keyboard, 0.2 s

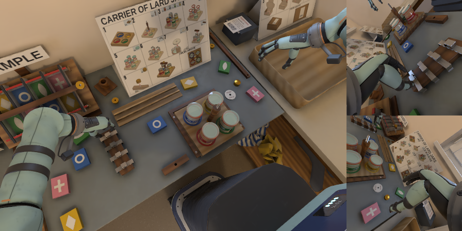R 357 445 405, 0 100 0, -91 0 41, 68, tips 13 -1 104, 18 79 106, 3 80 105. L -199 595 200, 0 100 0, -84 0 -54, 17, tips 13 -18 105, 13 -60 105, 5 -36 62. Base. Camera 656, 5 91 41, 100 -6 0

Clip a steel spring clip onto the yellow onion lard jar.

L> f8
